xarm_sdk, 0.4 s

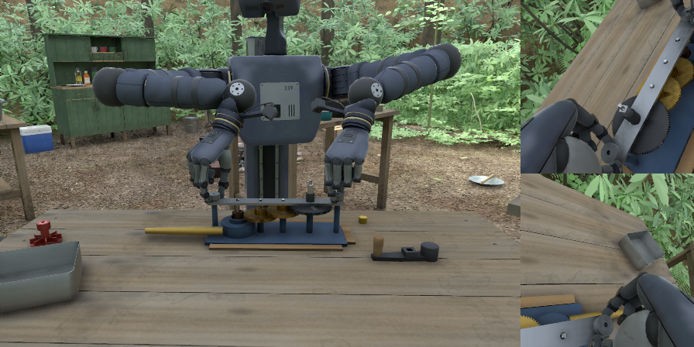R 516 -234 93, 0 1 -100, 63 -77 -1, 12, tips 15 28 124, 15 67 126, 6 43 74, -10 40 66, -21 39 60. L 571 18 96, -1 1 -100, -74 67 1, 11, tips 15 -29 124, 15 -66 126, 6 -43 74, -10 -40 66, -22 -39 60. Base. Camera 1305 -274 360, -95 17 -27, 18 98 -1
right.set_servo_cartesian([516.0, -234.0, 93.3, -179.6, -0.4, 39.3])
right.set_gripper_position(107)
right.move_thumb(15.0, 27.8, 124.5)
right.move_index(15.3, 66.5, 125.9)
right.move_middle(6.2, 43.1, 73.5)
right.move_ring(-9.8, 40.0, 65.9)
right.move_little(-21.2, 38.8, 59.7)
left.set_servo_cartesian([570.7, 18.1, 95.5, 179.3, 0.0, -132.1])
left.set_gripper_position(96)
left.move_thumb(14.9, -28.6, 124.4)
left.move_index(15.0, -65.6, 126.2)
left.move_middle(6.0, -43.4, 73.9)
left.move_ring(-10.2, -39.8, 65.8)
left.move_little(-21.6, -39.3, 59.8)
base.move(0.0, 0.0, 0.0)

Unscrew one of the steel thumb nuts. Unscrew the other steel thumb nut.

right.set_servo_cartesian([516.6, -234.3, 94.9, -179.9, -0.1, 58.6])
right.set_gripper_position(0)
right.move_thumb(15.1, 36.6, 122.5)
right.move_index(16.3, 54.8, 123.0)
right.move_middle(6.2, 43.2, 71.5)
right.move_ring(-9.8, 39.9, 63.9)
right.move_little(-21.1, 38.7, 57.8)
left.set_servo_cartesian([571.7, 19.3, 95.7, 179.5, -0.2, -112.5])
left.set_gripper_position(0)
left.move_thumb(15.8, -42.6, 119.6)
left.move_index(17.3, -50.9, 120.9)
left.move_middle(5.8, -43.6, 71.1)
left.move_ring(-10.2, -39.8, 62.9)
left.move_little(-20.6, -39.3, 56.8)
base.move(-0.2, 0.0, 0.0)
